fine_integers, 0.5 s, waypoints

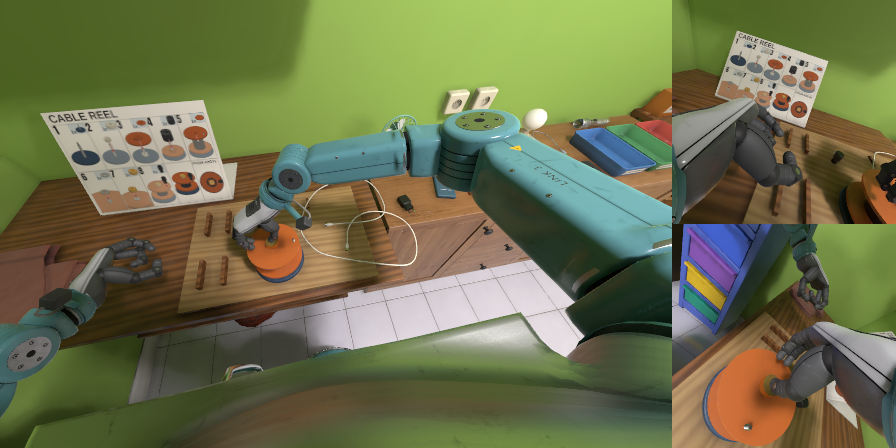R 416 105 951, 1 1 -100, -1 100 1, 31, tips 12 28 123, 23 73 125, 6 74 126. L 410 317 974, 42 -73 -54, -87 -50 0, 17, tips 17 -24 106, 17 -70 108, 6 -44 74. Base. Camera 118 -13 1415, 55 -11 -83, -20 -98 0
41559,10529,95075,-152,31298,228,3067,1236,2774,12271,2337,7326,12527,640,7355,12555,41024,31726,97409,20799,-12022,11324,1736,1683,-2427,10625,1692,-6958,10800,641,-4368,7431,0,0,0

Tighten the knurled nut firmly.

41573,9234,95835,-80,31400,40,5898,1843,599,12472,2335,7567,12525,637,7571,12553,41022,31629,97463,20808,-12032,11319,1794,1654,-2370,10683,1690,-6964,10795,642,-4370,7443,-3,-7,-2
